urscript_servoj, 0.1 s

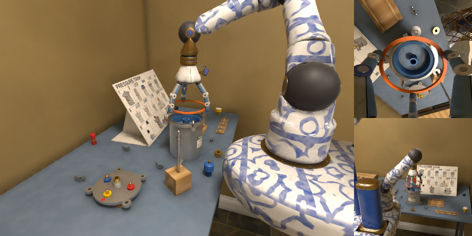R joints -91 -44 -98 120 -51 63 -99, 398 -166 207, 1 -1 -100, -47 88 -1, 137, tips 0 -77 147, 66 38 147, -66 38 147. Torso joints 582. Base. Camera 201 533 453, 30 -88 -38, -95 -32 0
servoj([-1.5962, -0.7648, -1.7029, 2.1025, -0.8828, 1.1001, -1.7221])
rq_move(9)
set_thumb([0.000, -0.077, 0.147])
set_index([0.066, 0.038, 0.147])
set_middle([-0.066, 0.038, 0.147])
set_torso([0.582])
set_base([0.000, 0.000, 0.0000])

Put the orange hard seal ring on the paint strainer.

servoj([-1.6026, -0.7708, -1.7050, 2.1027, -0.8811, 1.1028, -1.7262])
rq_move(35)
set_thumb([0.000, -0.065, 0.150])
set_index([0.051, 0.030, 0.151])
set_middle([-0.051, 0.030, 0.151])
